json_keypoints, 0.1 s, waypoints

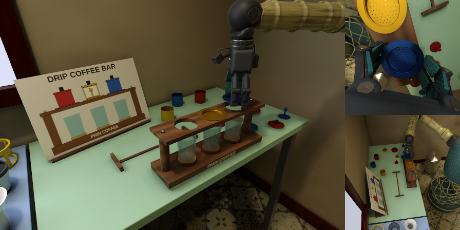R 595 -139 184, -1 0 -100, 77 -63 0, 83. Camera 210 367 433, 74 -50 -45, -58 -82 -3
{"arm": {"points": [595.5, -139.3, 304.0, 555.0, -106.8, 184.2, 634.5, -171.9, 183.7]}}

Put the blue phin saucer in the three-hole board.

{"arm": {"points": [594.7, -137.8, 298.7, 555.8, -107.1, 178.7, 632.3, -170.1, 178.7]}}
